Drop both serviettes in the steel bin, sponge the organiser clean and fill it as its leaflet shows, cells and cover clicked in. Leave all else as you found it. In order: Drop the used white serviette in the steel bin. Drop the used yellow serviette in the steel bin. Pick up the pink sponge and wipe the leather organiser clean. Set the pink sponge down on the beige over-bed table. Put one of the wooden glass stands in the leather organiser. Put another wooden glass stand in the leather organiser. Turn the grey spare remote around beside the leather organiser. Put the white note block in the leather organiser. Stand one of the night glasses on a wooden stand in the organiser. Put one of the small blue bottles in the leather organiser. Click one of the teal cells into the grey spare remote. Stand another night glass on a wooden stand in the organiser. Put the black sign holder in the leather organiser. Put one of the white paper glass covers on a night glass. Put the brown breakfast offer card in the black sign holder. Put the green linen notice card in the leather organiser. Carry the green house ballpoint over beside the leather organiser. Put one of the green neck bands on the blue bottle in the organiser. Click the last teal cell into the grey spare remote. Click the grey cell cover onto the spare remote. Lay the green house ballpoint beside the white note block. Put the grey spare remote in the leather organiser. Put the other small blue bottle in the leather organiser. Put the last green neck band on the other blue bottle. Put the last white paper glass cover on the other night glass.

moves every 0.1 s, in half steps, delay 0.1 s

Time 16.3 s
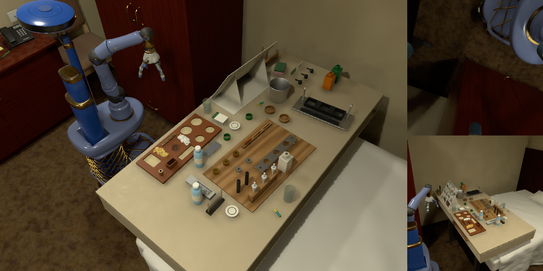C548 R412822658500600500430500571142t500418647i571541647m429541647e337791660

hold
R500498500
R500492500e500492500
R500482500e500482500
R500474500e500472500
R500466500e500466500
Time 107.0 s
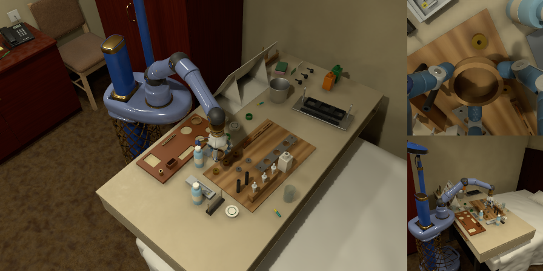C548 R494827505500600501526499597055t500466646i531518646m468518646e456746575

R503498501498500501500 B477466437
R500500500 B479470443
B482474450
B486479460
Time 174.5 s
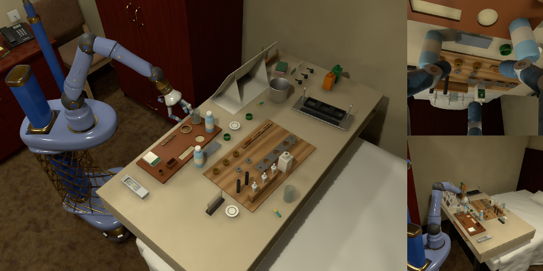C548 R459817566550584478574473562061t500461646i534519646m466519646e359727594

B464455563
B464455562
B463454563
B464456562
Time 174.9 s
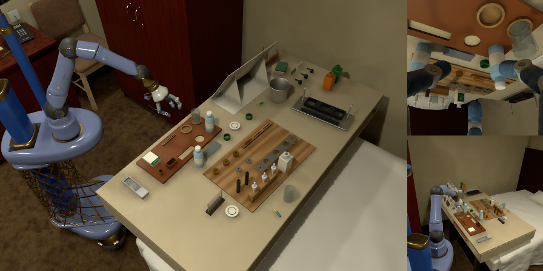C548 R443817577553584487561473574061t500461646i534519646m466519646e340727586

B464456562
B465456561
B465455561
B465457560
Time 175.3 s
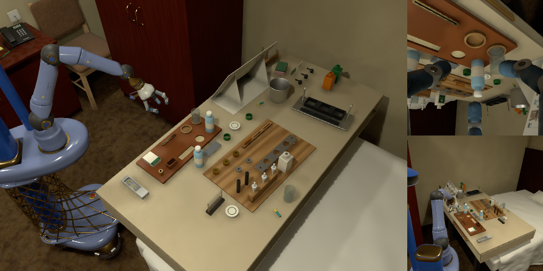C548 R426817585555584497546473584061t500461646i534519646m466519646e323727574

B466458559
B467460557
B468460556
B469462553
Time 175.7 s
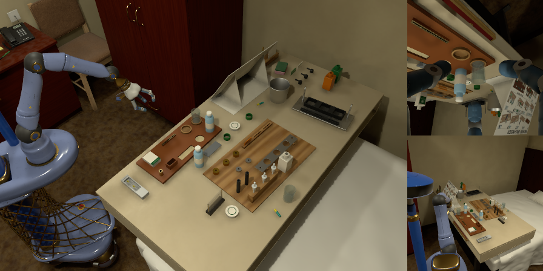C548 R409817589554584507531473591061t500461646i534519646m466519646e309727560

B470464551
B471465549
B473467546
B474468545
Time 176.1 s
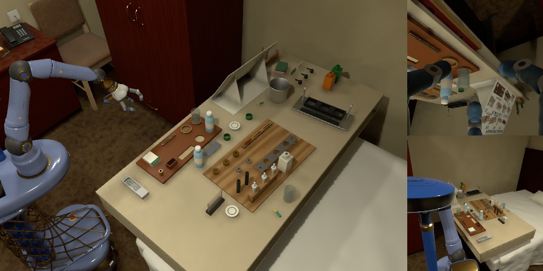C548 R393817590552584515517473595061t500461646i534519646m466519646e299727546

B476471541
B477472539
B479475535
B480477533
